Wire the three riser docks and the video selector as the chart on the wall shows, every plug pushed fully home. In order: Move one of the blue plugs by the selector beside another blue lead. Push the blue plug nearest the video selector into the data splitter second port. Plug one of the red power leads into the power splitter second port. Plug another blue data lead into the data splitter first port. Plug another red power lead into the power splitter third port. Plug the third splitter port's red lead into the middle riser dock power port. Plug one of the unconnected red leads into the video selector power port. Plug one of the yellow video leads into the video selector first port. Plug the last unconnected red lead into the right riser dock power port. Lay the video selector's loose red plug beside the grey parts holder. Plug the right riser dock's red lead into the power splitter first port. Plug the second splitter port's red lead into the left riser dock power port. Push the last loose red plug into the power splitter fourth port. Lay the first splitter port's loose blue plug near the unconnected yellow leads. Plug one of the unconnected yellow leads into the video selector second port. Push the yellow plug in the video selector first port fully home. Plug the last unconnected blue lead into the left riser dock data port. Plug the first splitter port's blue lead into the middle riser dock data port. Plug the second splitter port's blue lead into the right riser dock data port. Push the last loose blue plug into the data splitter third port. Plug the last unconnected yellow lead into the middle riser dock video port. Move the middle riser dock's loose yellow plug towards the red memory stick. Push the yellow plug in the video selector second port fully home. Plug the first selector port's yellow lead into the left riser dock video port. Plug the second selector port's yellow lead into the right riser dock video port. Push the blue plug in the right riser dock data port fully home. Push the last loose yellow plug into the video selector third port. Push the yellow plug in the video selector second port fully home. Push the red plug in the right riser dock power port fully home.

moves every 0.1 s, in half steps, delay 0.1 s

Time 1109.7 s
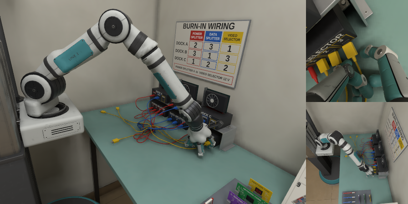C522 R568623427544584531431554452039t500528599i518495647m516522608r484522608l486495647e469498410

Ri489503497l508503497
Ri490503497l507503497
Ri490503496l510503495
Ri485504493l513504493
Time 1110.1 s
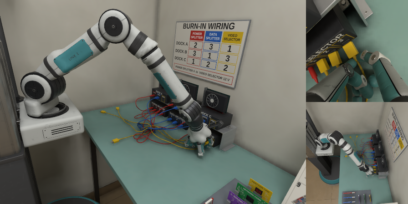C522 R568623427544584531431554452039t500528599i510497647m516522608r484522608l492498646e469498410

Ri483503491l516504490
Ri481503488l518504488
Ri480502487l519503487
Rl520501487
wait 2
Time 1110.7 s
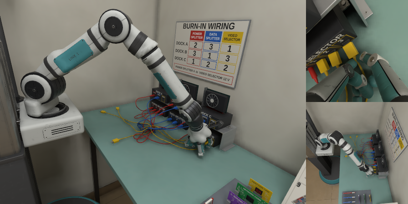C522 R568623427544584531431554452039t500528599i509498647m516522608r484522608l492498647e469498410

R500494500
R502492502
R504492504
R506494506
hold
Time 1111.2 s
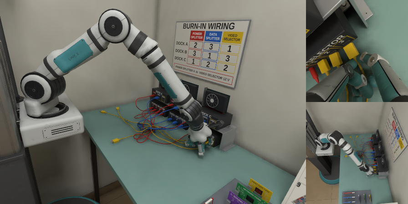C522 R569622427544584531431554452039t500528600i509500647m516522608r484522608l492500646e469498410

hold
R502496502
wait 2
R504494504
R504492504
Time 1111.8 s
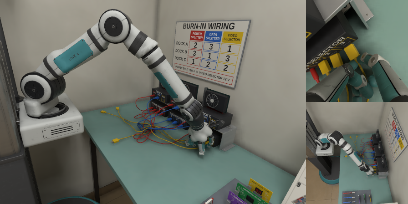C522 R569622427544584531430554452039t500528599i509501647m516522608r484522608l492502646e469498410

R498494500
R492496497
R485496491
R483496487
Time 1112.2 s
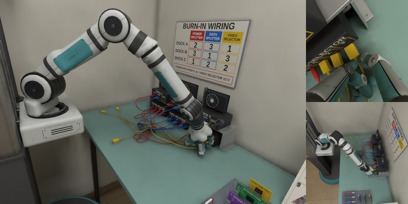C522 R569622427544584531431554452039t500528600i509499647m516522608r484522608l492500646e468497410

R485498491
R494498496
hold
hold
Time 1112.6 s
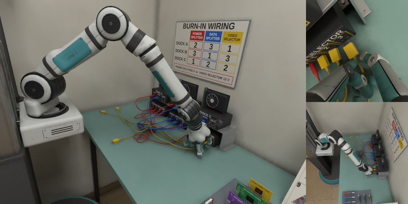C522 R567621426544584531431554452039t500528599i509499647m516522608r484522608l492499646e467496409

R492488481498500500500
R487474463
R487448457498498502500
R489426463498494504500
